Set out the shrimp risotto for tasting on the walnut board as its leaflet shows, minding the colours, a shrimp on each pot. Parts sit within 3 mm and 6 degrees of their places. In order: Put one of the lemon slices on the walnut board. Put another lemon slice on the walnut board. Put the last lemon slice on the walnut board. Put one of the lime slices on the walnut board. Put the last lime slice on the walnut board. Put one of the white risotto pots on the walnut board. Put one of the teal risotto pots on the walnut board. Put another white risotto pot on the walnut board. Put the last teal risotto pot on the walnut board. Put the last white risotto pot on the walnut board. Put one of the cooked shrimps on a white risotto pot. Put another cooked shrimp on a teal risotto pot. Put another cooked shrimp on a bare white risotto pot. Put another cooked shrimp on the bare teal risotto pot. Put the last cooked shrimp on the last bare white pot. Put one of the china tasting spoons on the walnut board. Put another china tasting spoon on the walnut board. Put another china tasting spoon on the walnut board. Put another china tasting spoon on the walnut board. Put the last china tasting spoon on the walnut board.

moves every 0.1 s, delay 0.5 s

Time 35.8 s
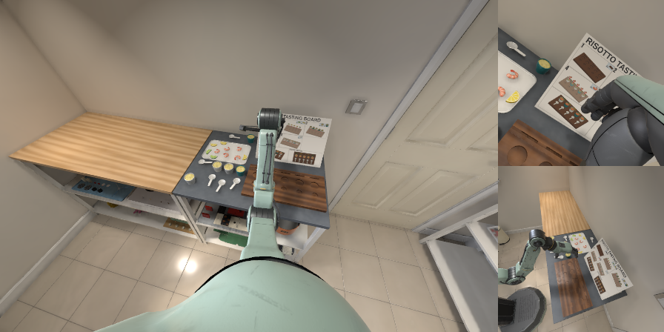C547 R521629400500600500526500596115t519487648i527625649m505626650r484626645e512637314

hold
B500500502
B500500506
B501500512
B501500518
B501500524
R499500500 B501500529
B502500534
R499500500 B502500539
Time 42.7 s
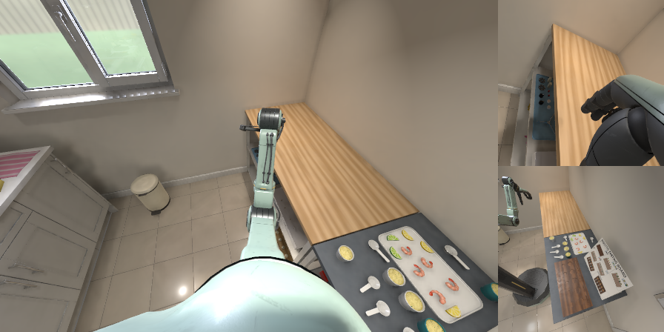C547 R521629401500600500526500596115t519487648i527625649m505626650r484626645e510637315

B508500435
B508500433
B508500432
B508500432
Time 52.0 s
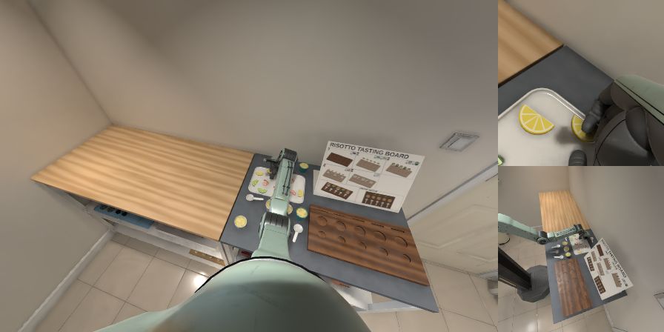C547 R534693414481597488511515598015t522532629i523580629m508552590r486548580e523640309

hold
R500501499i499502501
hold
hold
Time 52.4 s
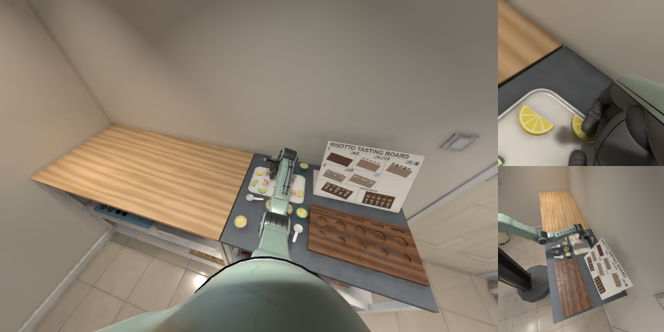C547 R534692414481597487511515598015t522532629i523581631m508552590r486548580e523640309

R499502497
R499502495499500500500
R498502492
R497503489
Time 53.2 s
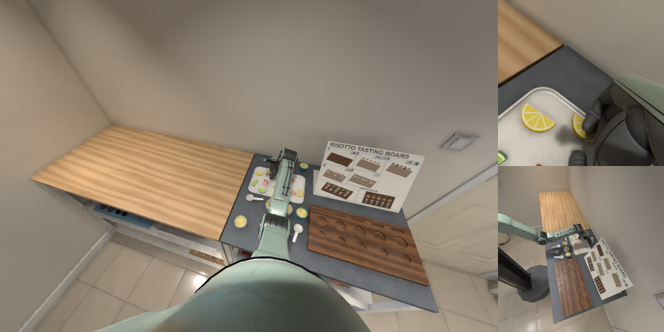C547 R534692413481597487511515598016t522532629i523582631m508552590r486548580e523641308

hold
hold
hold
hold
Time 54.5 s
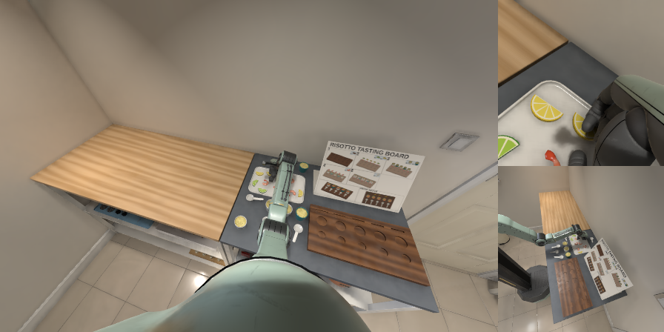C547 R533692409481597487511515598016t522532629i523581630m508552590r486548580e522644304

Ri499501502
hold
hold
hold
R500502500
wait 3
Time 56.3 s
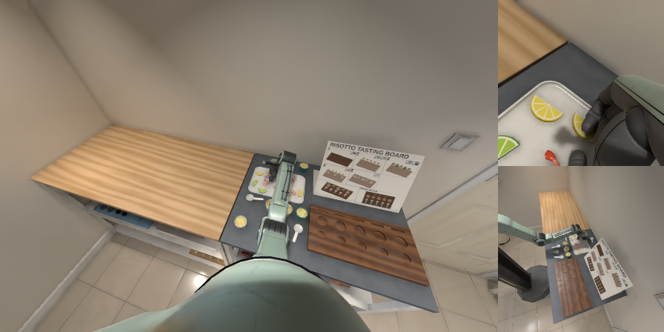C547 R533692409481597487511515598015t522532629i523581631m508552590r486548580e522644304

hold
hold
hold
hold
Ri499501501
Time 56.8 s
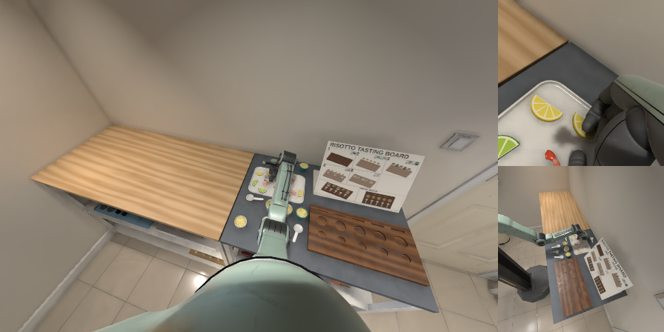C547 R533692409481597487511516598016t522532629i523581630m508552590r486548580e522644304

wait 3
R502493501504502499500i500501501
R504485503508505499500i500500501
R505489505511507498500i500499500
R505498505512507498500
R503502503507504499500i500499499
hold
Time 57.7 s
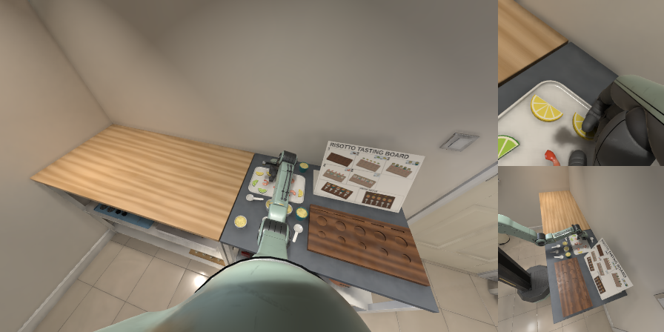C547 R533692409481597487511516598016t522532629i523581630m508552590r486548580e522644304

R500501501
hold
R499500500
R497504505501502499500
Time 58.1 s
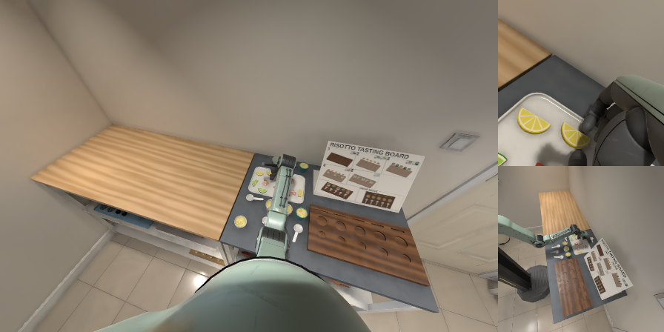C547 R535688411483598504520500598016t522532629i523581631m508552590r486548580e520649298

R495508511501503499500
R495510509500502500500
R498510504
R500508500
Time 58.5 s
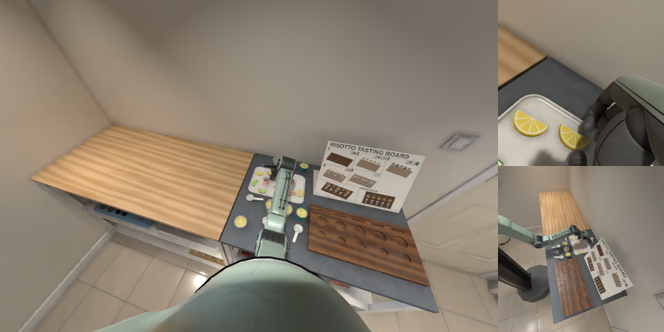C547 R535689412483598505521498598016t522532629i523581630m508552590r486548580e520650297

R501505499
hold
R500501500
hold
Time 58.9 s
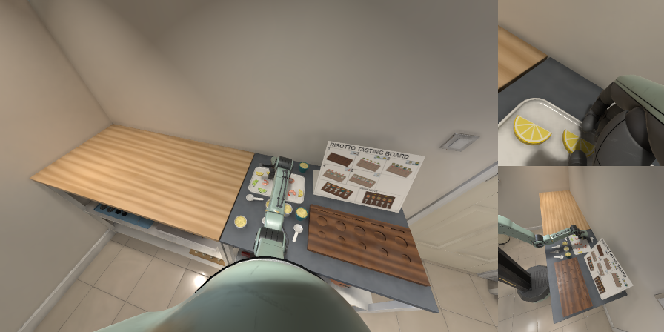C547 R534692415484599506524498597016t522532629i523581630m508552590r486548580e519649298

hold
Rt500502500i500499501
Rt500505500i500496501
hold
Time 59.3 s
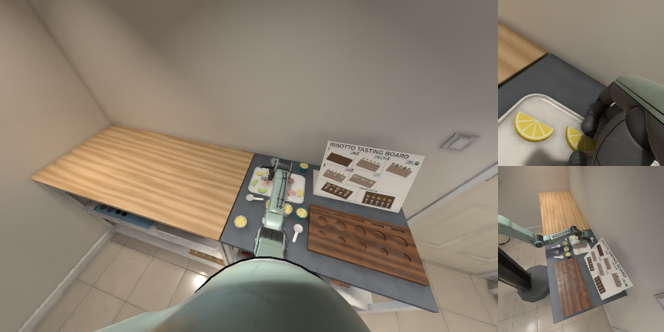C547 R534694415484599506524498597016t522532629i523581630m508552590r486548580e519649298

Ri501495500
Ri501495500
Rt500498499i500499499
Rt501501498i500497498m500500497r500500497
Rm500499496r500500496
R500500500t501503499i501497499
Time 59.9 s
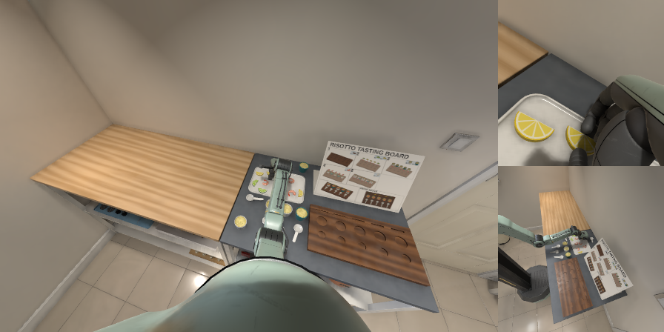C547 R534694415484599507524497597010t522535629i523578631m508552590r486548580e519649298

R500497500t500503499m500500496r500500496
R500493500i501496499m500500496
R500490500i500497499m500500496r500500497
R500491500t500501500i500498500m500500497r500501497
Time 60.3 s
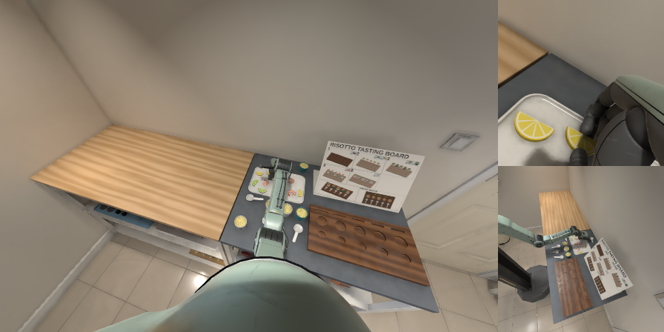C547 R534694415484599506524498597010t522535629i524575630m508552589r487548579e519649298

R500495500m500501498r500502498
Rm500501500r500501500
Rt500502499i500497499
hold
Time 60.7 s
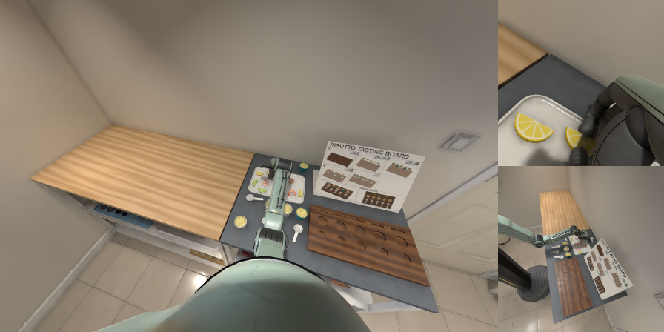C547 R534693415484599506524498597008t523536628i524575630m508552584r487548574e519649298

R500496500
R500484500
R503473496
R511474480
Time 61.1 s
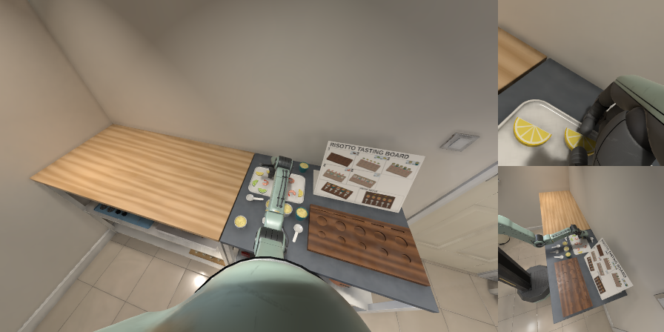C547 R534691415484599506524498597008t523536629i524574631m508553581r487550572e519649299

R519482464500501500500
R523492456
R525499454t500503499
R526503455499500500500
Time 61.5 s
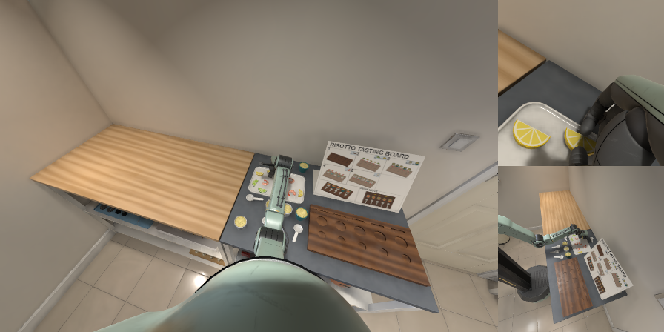C547 R534688415484598507524498597008t523536629i524574631m508553581r487550572e519649299

R527504456i501496498m500500499r500501499
R529504457499500500500t500504499m500500498r500501498
R532504459499501499500m500500497
R536504461r500500498
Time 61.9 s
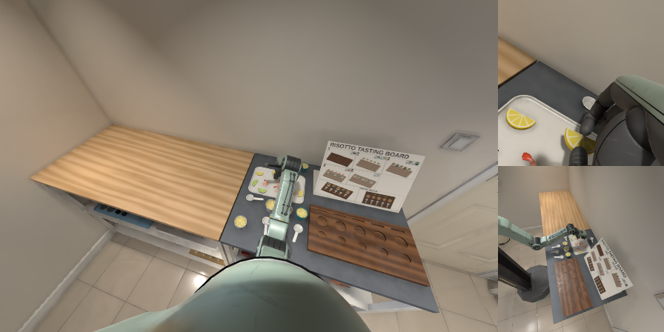C547 R540679404485599508525496597008t523536629i524574631m508553581r487550572e521653290

R539504464
R542504469
R544504473499501500500
R546504476
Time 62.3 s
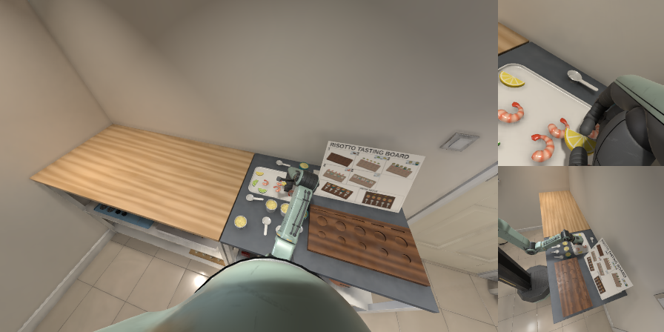C547 R553680382485599508526496597008t523536629i524574631m508553581r486550572e522659277

R548503479
R549503482500501499500
R549503483
R549503484
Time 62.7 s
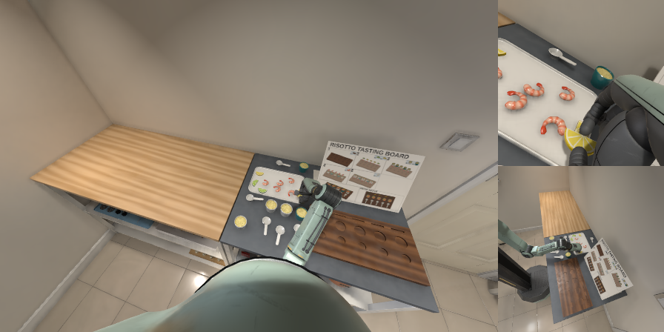C547 R570681367486599508527496596008t523536629i524574631m508553578r487550570e526661270

R549502485
R550502486500501498500
R550503487
R549503490
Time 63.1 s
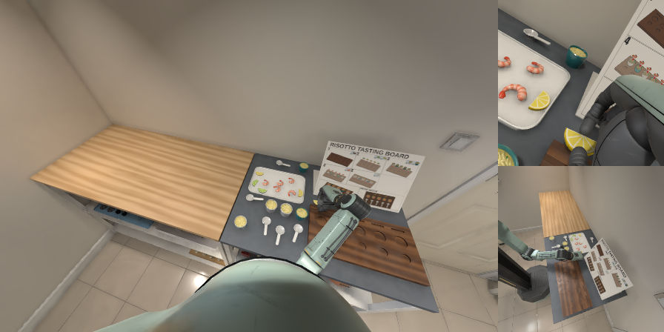C547 R591683357486599508528496596008t522536629i524574631m508553578r487550570e535658269

R546502494500501499500
R535504498
R523505500
R510503501
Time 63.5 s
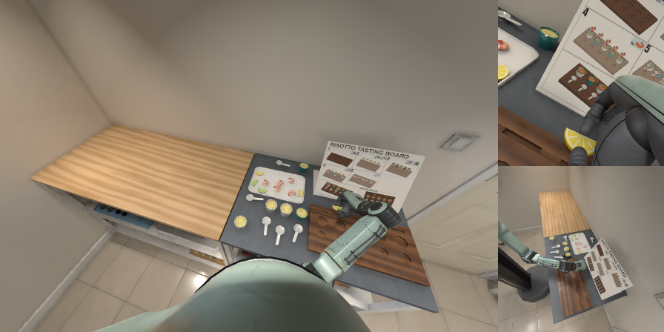C547 R614684350487599508528496596008t522536629i524574631m508553578r487550570e548653270

R502501501
Rm500501500
Rt500502499i500497499m500500501r500500501
R500501500m500500502r500500502
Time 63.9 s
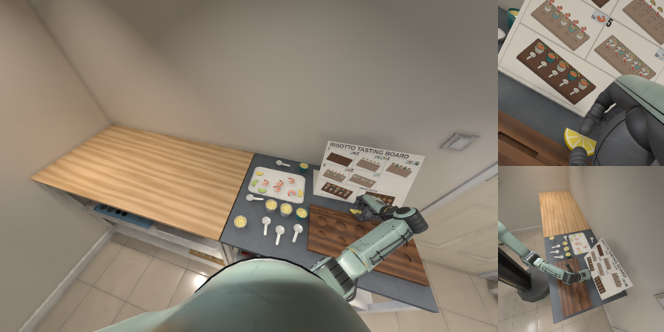C547 R633686347487599508529496596008t522536629i524574631m508553578r487550570e561644272

R500507500498500501500m500499503
R499512500495500503500r500499502
R499510500491500505500
R500506500487500506500
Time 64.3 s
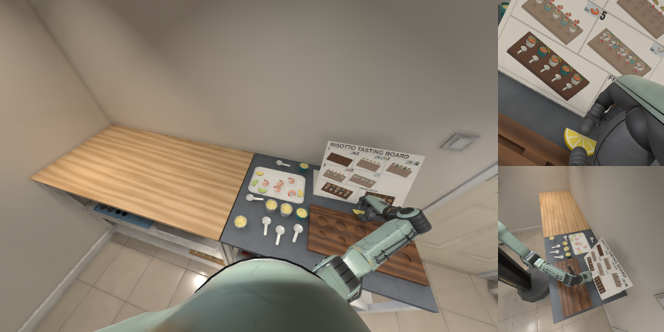C547 R636687347488599508529496596008t522536629i524574631m508553578r487550570e563642273

R500506500484500506500
R500505499484500505500
R499502498489500503500
R498501496494500501500m500500501r500500501
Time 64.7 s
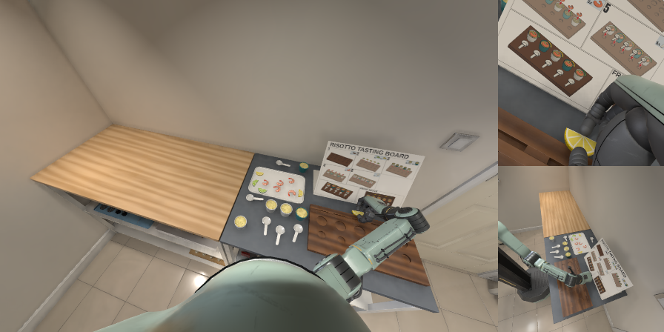C547 R636690347485599505529500596008t522536629i524574631m508552581r487550572e564641274

R498501495
R498501495m500500501
R499501497
R500501499500500500500i500499500m500500501r500500501
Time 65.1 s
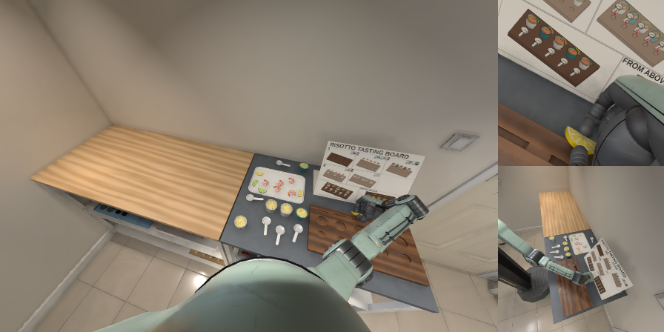C547 R636692346477596483528523593007t523537628i524574631m508552581r487549572e571631282

hold
hold
Rt499500501i500498500
hold
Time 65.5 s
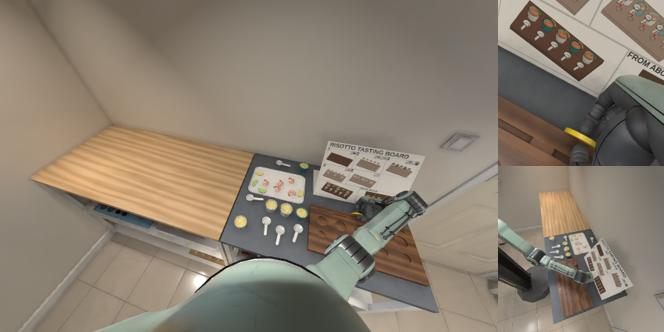C547 R635692344476594478528529592004t523539627i524572630m508552582r487549573e572630283

R500500500
hold
hold
Rt500501500i500498499
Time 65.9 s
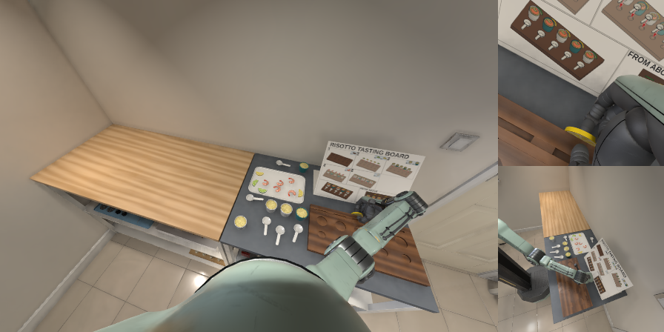C547 R635692344476594478528529592004t523539627i524572630m508552583r487549574e571630283

hold
Rt500502500i501496499
Rt500504499i501494498m500501498r500500498
R500502500m500500497r500501497
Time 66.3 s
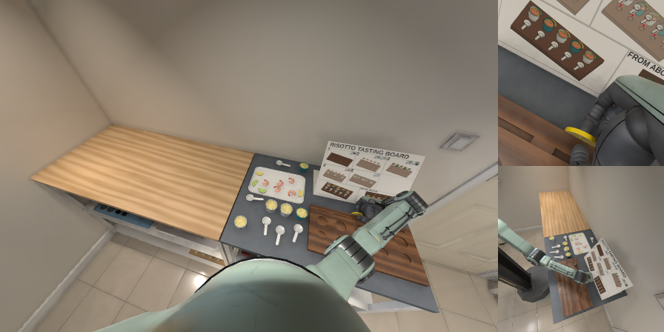C547 R635692344476594478528529592004t522539628i524572631m508552583r487549574e571630283

R500502500t500504499m500500496r500501497
R500501500i501495498m500500497r500501497
R500501501t500503500m500501498
R500501501502500500500m500501498r500501498
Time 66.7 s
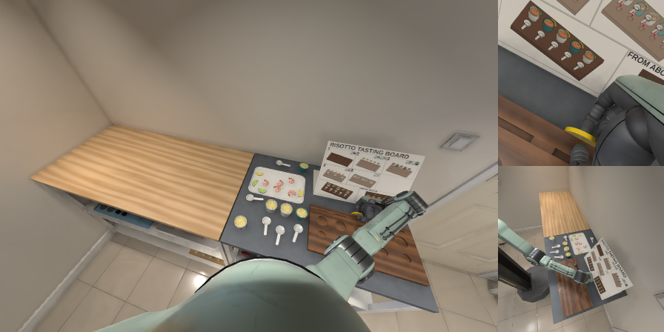C547 R635692344476594478528529592004t523539628i524572631m508552583r487549574e571630283

R500500501504500500500t500503500i501496498
R500499501506500499500i500496498
R500498501510500497500t500504499r500500499
R500496500514500496500i500496499m500500499
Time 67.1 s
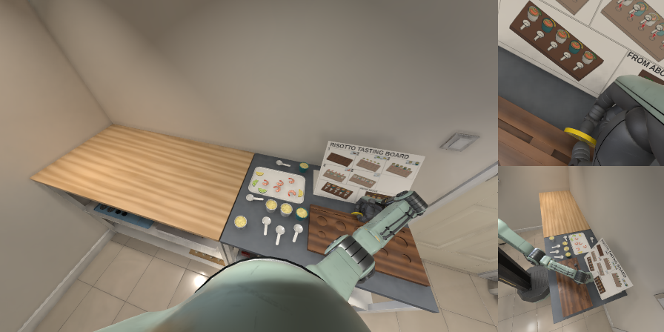C547 R635692345476594478528529592000t523543627i524569630m508553579r486550571e572630283

R500495499513500496500
R500495499512500496500t501503499i501496499
R500496500511500497500
R500497500510500497500t501504499
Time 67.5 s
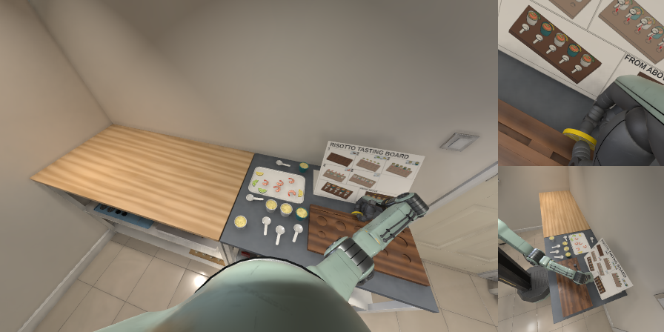C547 R635691345476595482528525593000t523544627i525567629m508554577r486551569e571632282

Rt500503499i500498499m500501499r500501499
hold
Rt500501500i500499500
Rm500499502r500499502
